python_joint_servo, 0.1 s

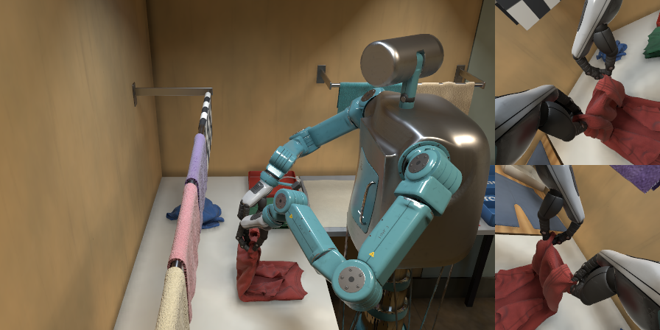R joints 51 29 -66 115 27 -76 46, 448 -41 193, 4 2 -100, 89 46 4, 0, tips 14 45 121, 20 59 125, 4 54 123. L joints 44 34 -58 118 28 -76 40, 448 82 194, 4 -2 -100, -89 45 -5, 2, tips 16 -41 122, 20 -59 125, 4 -58 124. Torso joints 393. Base. Camera 467 1136 986, 0 -89 -45, -100 0 0
right.servo_j([0.886, 0.502, -1.158, 2.002, 0.479, -1.328, 0.803])
right.gripper.move(0.000)
right.move_thumb(0.014, 0.045, 0.121)
right.move_index(0.020, 0.059, 0.125)
right.move_middle(0.004, 0.054, 0.123)
left.servo_j([0.772, 0.589, -1.012, 2.061, 0.496, -1.323, 0.700])
left.gripper.move(0.002)
left.move_thumb(0.016, -0.041, 0.122)
left.move_index(0.020, -0.059, 0.125)
left.move_middle(0.004, -0.058, 0.124)
torso.move(0.393)
base.move(0.000, 0.000, 0.000)

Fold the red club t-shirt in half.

right.servo_j([0.842, 0.523, -1.174, 2.061, 0.438, -1.344, 0.835])
right.move_thumb(0.017, 0.056, 0.116)
right.move_index(0.020, 0.046, 0.120)
right.move_middle(0.004, 0.053, 0.122)
left.servo_j([0.727, 0.606, -1.031, 2.121, 0.451, -1.345, 0.733])
left.gripper.move(0.000)
left.move_thumb(0.017, -0.055, 0.117)
left.move_index(0.020, -0.047, 0.120)
left.move_middle(0.005, -0.054, 0.122)
